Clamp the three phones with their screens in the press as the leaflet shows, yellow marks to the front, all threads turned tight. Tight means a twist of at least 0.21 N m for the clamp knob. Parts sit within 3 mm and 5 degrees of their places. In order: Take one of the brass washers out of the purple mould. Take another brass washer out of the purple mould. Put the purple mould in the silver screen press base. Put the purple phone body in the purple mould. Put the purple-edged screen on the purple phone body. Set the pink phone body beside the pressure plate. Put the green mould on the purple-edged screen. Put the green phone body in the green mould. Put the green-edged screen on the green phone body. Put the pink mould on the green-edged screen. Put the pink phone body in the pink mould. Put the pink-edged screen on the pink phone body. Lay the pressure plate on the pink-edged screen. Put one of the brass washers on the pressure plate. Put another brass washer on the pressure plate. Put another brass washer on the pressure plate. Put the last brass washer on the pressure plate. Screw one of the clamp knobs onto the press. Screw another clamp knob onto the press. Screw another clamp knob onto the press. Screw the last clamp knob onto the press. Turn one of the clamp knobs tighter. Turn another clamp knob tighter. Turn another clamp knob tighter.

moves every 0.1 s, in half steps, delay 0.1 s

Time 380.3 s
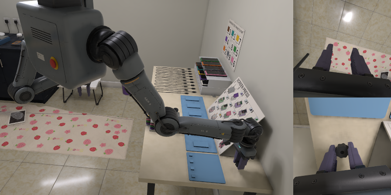C531 R613695428500600499486501599029e524632425 L408679552502600500400502499044e352636483

R500466500e500464500 L500466502e500464502
R500454502e500456500 L502454502e500456502
R500448500e498458502 L502450500e497458504
R500452500e500458502 L500452500e498458502
R500458500e502458500 L498458500e500458500
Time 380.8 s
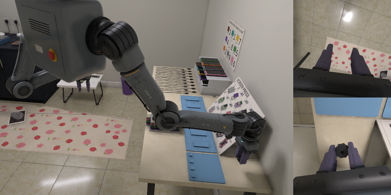C531 R613684428500600499486501599029e523621425 L408668552502600500400502499044e351625484

R500464500e500458498 L500464498e503458496
R500478498e502464498 L500478498e505464495
hold
R500500500
hold
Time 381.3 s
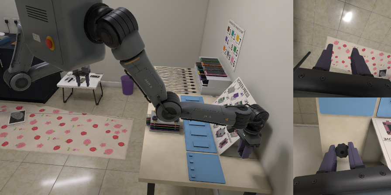C531 R613678428500600499486501599029e524614425 L408662552502600500400502499044e352618483

hold
hold
R483490516500484500500
R466484535500466500500
R444488556500444500500
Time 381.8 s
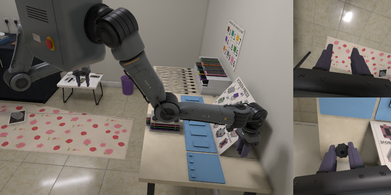C531 R610676431501600499473501596029e520616426 L408662552502600500400502499044e352618483

R430494572500428502500
R424498579500420502500
R424500581500418502500
R422500581502418502500
R422502581502418502500
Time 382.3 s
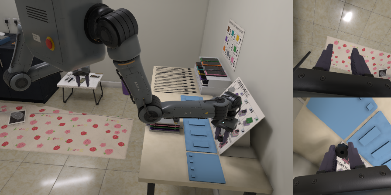C531 R590675452500600499415501553029e503623434 L408662552502600500400502499044e352618483

R422502581500418500500
R422500581500418500500
R422500579500418502500
R424500581500418502500
R424502581500418502500
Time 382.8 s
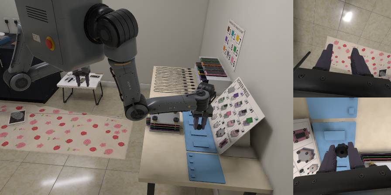C531 R568675474501600499403501477029e490625442 L408662552502600500400502499044e352618483

R422502581500418502500
R422500579500420502500e470496534
R424500579502420502500e471496528
R424500581502420502500e475498518
R422502579500418500500e480498509
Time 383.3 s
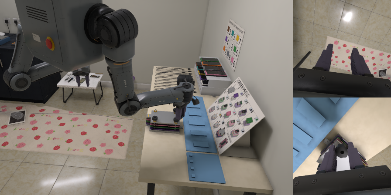C531 R547675496500600500447500415029e482625448 L408662552502600500400502499044e352618483

R422500581500418500500e487500504
R424500581500420502500e492498511
R424500579500420502500e497496516
R427500575502422500500
R439500563502436500500
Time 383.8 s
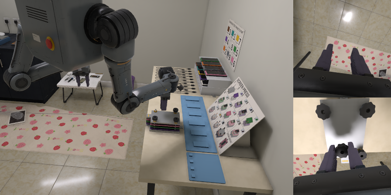C531 R526675518501600499522499402029e480624451 L408662552502600500400502499044e352618483

R456500546500454502500e504496515 L500500500
R478500525500476502500
hold
hold
hold
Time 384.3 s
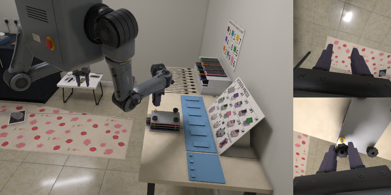C531 R520676524500600499542499409029e481623453 L408662552502600500400502499044e352618483

R500514500
R502528502502500500500
R504530501
R502524500
R498518500
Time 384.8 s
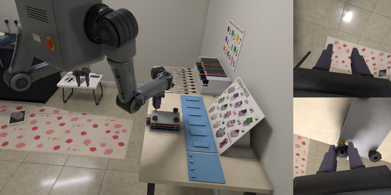C531 R520681525500600500542500409029e487624450 L408662552502600500400502499044e352618483

R500514500
R500512500
R500510500
R500506500
hold
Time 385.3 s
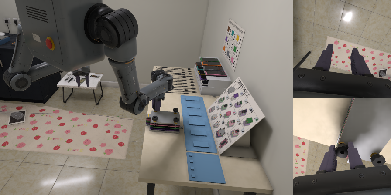C531 R520684525500600500542500409029e489624449 L408662552502600500400502499044e352618483

hold
R500500500500550500500
R500500498500600500500
R500500498500616500500
R500500498500616500500
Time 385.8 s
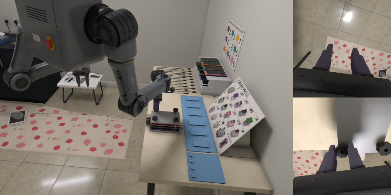C531 R520684524500600500485500401029e487625445 L407662552502600500400502499044e352618483

R500500498500618500500
R500500498500618500500
R498500498500618500500
R498500498500616500500
R498500500500616500500
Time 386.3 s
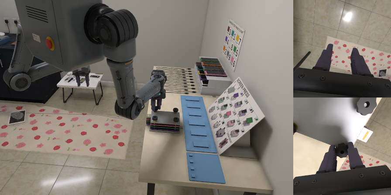C531 R520684524500600500404500471029e485626441 L408662552502600500400502499044e352618483

R498500500502618500500
R498500500502616500500
R498500500500616500500
R498500500500616500500
R498500502502616500500
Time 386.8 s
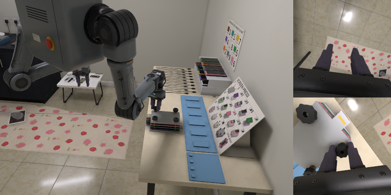C531 R520684524501600500432500573029e485626441 L408662552502600500400502499044e352618483

R500500502502616500500
R500500502502616500500
R500500502502616500500
R500500502502618500500
R500500502502618500500
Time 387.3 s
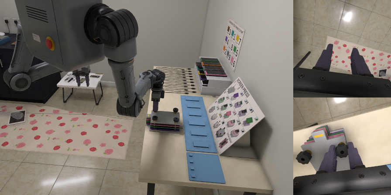C531 R520685525500600500536500593029e486625445 L408662552502600500400502499044e352618483

R500500502502616500500
R502500502502616500500
R502500500502616500500
R502500500502616500500e495494519
R502500500502616500500e495498507
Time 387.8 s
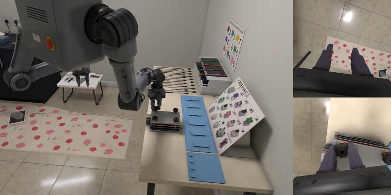C531 R520685525500600500600500509029e486623453 L408662552502600500400502499044e352618483

R502500500500616500500e498500500
R502500500500618500500e498500500
R502500498500618500500e497498506
R502500498500608500500e498498512
R500500500500566500500
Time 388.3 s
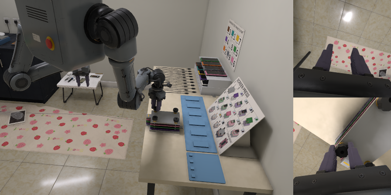C531 R520685525500600500554500416029e485622454 L408662552502600500400502499044e352618483

R500500500500524500500
hold
hold
R500500500500500500511
hold
hold
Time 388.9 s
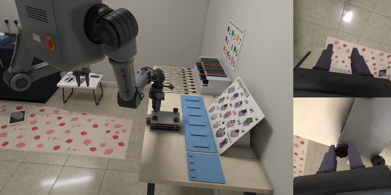C531 R520685525500600500545500410029e485622455 L408662552502600500400502499044e352618483

hold
hold
hold
R500500500500474500500
R500500500500426500500
R500500498500394500500
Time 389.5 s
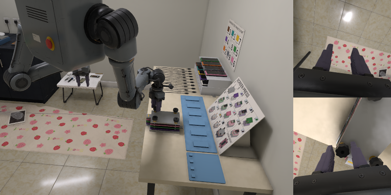C531 R520685525500600500566500425040e486623453 L408662552502600500400502499044e352618483

R500500500500386500500
R500500500500384500500
R500500500502384500500
R500500498502386500500
R500500500500386500500
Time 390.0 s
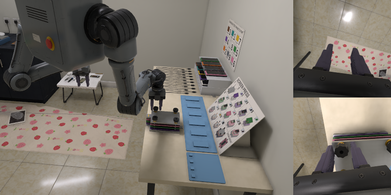C531 R520685525500600500597500525040e485625445 L408662552502600500400502499044e352618483

R500500502500386500500
R500500500500386500500
R498500498500384500500
R500500500500384502500
R500500502500386502500
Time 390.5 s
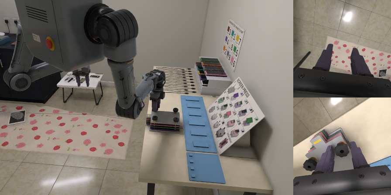C531 R520685525500600500521500598040e485626442 L408662552502600500400502499044e352618483

R500500502500386500500
R498500498500384500500
R500500498500384500500
R500500500500386500500
R500500502500386502500
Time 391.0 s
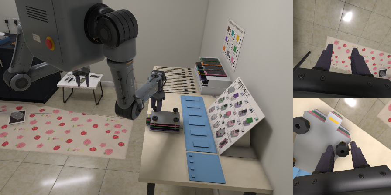C531 R520685524501600500422501563040e485626441 L408662552502600500400502499044e352618483

R500500502500384502500e507496519
R500500500500384500500
R500500500500386500500
R498500500498386500500
R500500500500384500500
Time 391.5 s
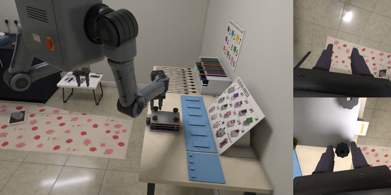C531 R520685525501600500409501459040e488625446 L408662552502600500400502499044e352618483

R502500500500384500500
R502500500500386500500
R500500500498386500500e512494514
R498500500498384500500e501498506
R496500499500384502500e496500501
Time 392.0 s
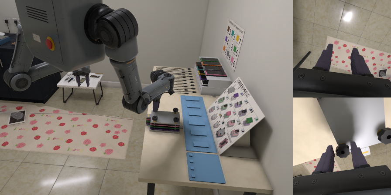C531 R520685525501600500496500400040e492623450 L408662552502600500400502499044e352618483

R500500500500384500500e500500502
R500500500500384500500e500500500
R500500498500386500500e500500500
R500500500500386500500e498500498
R502500500500410498500e498502498
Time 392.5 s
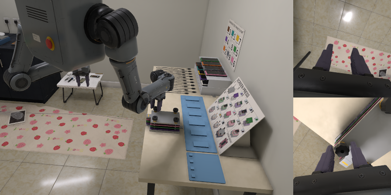C531 R520685525500600500587500451040e492623450 L408662552502600500400502499044e352618483

R500500500500456500500
hold
hold
hold
R500500500500502500482
hold
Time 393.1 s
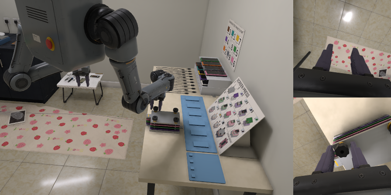C531 R520685525500600500595500468040e491623450 L408662552502600500400502499044e352618483

hold
hold
hold
hold
R500500500500526500500
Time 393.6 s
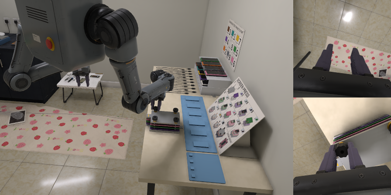C531 R520685525500600500595500468029e491623450 L408662552502600500400502499044e352618483

R500500500500572500500
R500500500500604500504
R500500500500614500500
R500500500500616500500
R500500500500618500500
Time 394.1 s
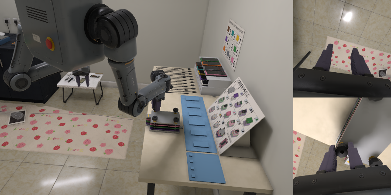C531 R520685525500600500533500406029e487625445 L408662552502600500400502499044e352618483

R500500500500616500500
R500500500500616500500
R500500500500616500500
R500500500500616500500
R500500500500614500500
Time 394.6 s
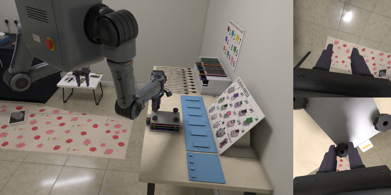C531 R520685524500600500430500429029e485626442 L407662552502600500400502499044e352618483

R500500500502614500500
R500500500502616500500
R500500500500616500500
R500500500500616500500
R500500500502614500500
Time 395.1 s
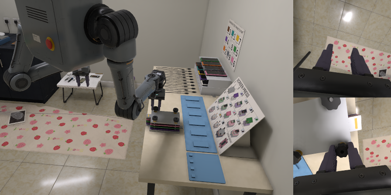C531 R520685524500600500402500520029e485626441 L408662552502600500400502499044e352618483

R500500500502614500500
R500500500500616500500
R500500500500616500500e502494523
R500500500500616500500
R500500500502616500500
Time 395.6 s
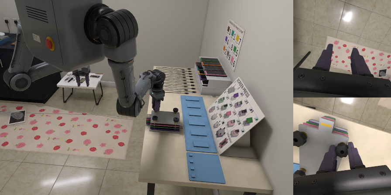C531 R520685524500600500484500599029e486625446 L408662552502600500400502499044e352618483

R500500500502614500500
R500500500502614500500
R500500500502616500500
R500500500502616500500e495496517
R500500500502616500500e498500502
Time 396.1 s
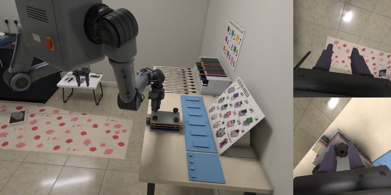C531 R520685525500600500581500559029e485623453 L408662552502600500400502499044e352618483

R500500500502616500500e496500497
R500500498500614500500e496500497
R500500498500614500500e498500498
R500500498500616500500e500500500
R500500500500616500500e499500504
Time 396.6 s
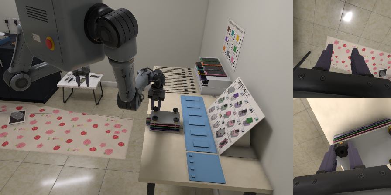C531 R520685525500600500589500454029e485623453 L408662552502600500400502499044e352618483

R500500500500616500500e496498510
R500500500500590500500
R500500500500542500500
R500500500500510500500
hold
